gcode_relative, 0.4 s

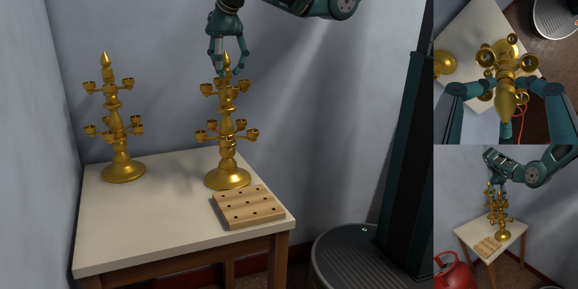R 610 -61 1062, 0 1 -100, -39 92 1, 36, tips 0 -26 152, 23 13 152, -23 13 153. Base. Camera 893 815 1252, -25 -88 -41, -96 29 -3

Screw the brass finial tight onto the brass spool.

G91 G1 X0.2 Y-0.5 Z0.6 A0.1 B-0.3 C37.7 S37.2
